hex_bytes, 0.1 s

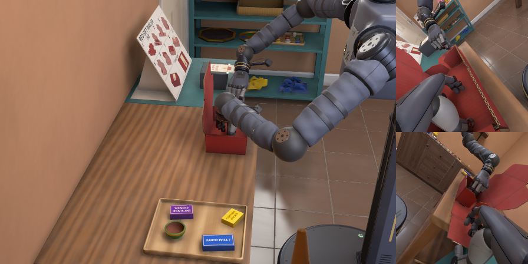R 172 955 1809, -6 96 -28, -20 -29 -94, 28, tips 16 17 106, 16 76 107, 6 44 74, -10 40 66, -22 39 60. L 115 946 1541, -1 100 0, -12 0 -99, 62, tips 15 -11 124, 23 -88 125, 6 -88 125, -10 -41 65, -21 -39 58. Base. Camera 1763, 0 51 86, 100 0 0

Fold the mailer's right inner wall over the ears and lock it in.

7F87EE8377427D8869B6D8008008008008008008008008008008008008008008008008008008008008004A7800800800800800800800800800800800800800800800800800800
